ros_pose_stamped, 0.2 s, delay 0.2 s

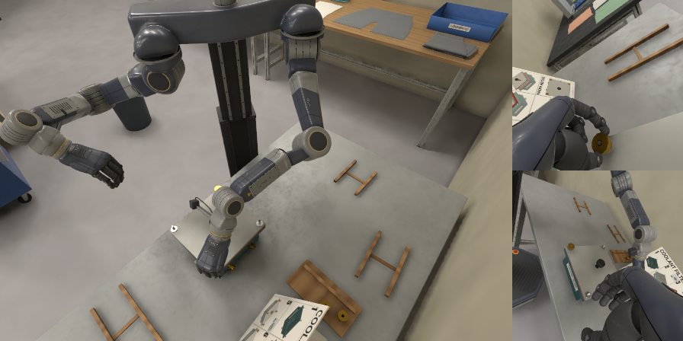R 266 -436 322, 0 -1 -100, 26 97 -1, 40, tips 15 19 124, 21 74 126, 4 74 125, -13 75 122, -28 76 109. L 529 -190 126, 0 0 -100, -76 65 0, 5, tips 2 -32 124, 28 -61 125, 6 -44 70, -10 -41 62, -22 -41 55. Base. Camera 855 -88 916, -64 10 -76, 22 97 -5
right_pose: {position: {x: 0.2664, y: -0.4357, z: 0.3217}, orientation: {x: -0.132, y: -0.991, z: 0.003, w: 0.000}}
right_gripper: {position: 0.0397}
right_thumb: {thumb_x: 0.0150, thumb_y: 0.0192, thumb_z: 0.1244}
right_index: {index_x: 0.0213, index_y: 0.0742, index_z: 0.1256}
right_middle: {middle_x: 0.0043, middle_y: 0.0736, middle_z: 0.1254}
right_ring: {ring_x: -0.0130, ring_y: 0.0747, ring_z: 0.1220}
right_little: {little_x: -0.0276, little_y: 0.0761, little_z: 0.1093}
left_pose: {position: {x: 0.5288, y: -0.1903, z: 0.1257}, orientation: {x: -0.418, y: 0.908, z: 0.000, w: 0.001}}
left_gripper: {position: 0.0051}
left_thumb: {thumb_x: 0.0017, thumb_y: -0.0325, thumb_z: 0.1241}
left_index: {index_x: 0.0279, index_y: -0.0608, index_z: 0.1253}
left_middle: {middle_x: 0.0063, middle_y: -0.0444, middle_z: 0.0696}
left_ring: {ring_x: -0.0097, ring_y: -0.0412, ring_z: 0.0618}
left_little: {little_x: -0.0220, little_y: -0.0406, little_z: 0.0555}
base: {forward: 0.0000, left: 0.0000, turn_left: 0.000}

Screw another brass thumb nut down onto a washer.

right_pose: {position: {x: 0.2666, y: -0.4358, z: 0.3216}, orientation: {x: -0.132, y: -0.991, z: 0.003, w: 0.000}}
right_gripper: {position: 0.0398}
right_thumb: {thumb_x: 0.0152, thumb_y: 0.0190, thumb_z: 0.1244}
right_index: {index_x: 0.0213, index_y: 0.0737, index_z: 0.1256}
right_middle: {middle_x: 0.0043, middle_y: 0.0735, middle_z: 0.1253}
right_little: {little_x: -0.0280, little_y: 0.0766, little_z: 0.1093}
left_pose: {position: {x: 0.5289, y: -0.1905, z: 0.1251}, orientation: {x: -0.418, y: 0.909, z: 0.000, w: 0.001}}
left_gripper: {position: 0.0080}
left_thumb: {thumb_x: -0.0021, thumb_y: -0.0298, thumb_z: 0.1241}
left_index: {index_x: 0.0312, index_y: -0.0645, index_z: 0.1255}
left_middle: {middle_x: 0.0063, middle_y: -0.0444, middle_z: 0.0689}
left_ring: {ring_x: -0.0097, ring_y: -0.0411, ring_z: 0.0612}
left_little: {little_x: -0.0218, little_y: -0.0406, little_z: 0.0556}
base: {forward: -0.0001, left: 0.0000, turn_left: 0.000}
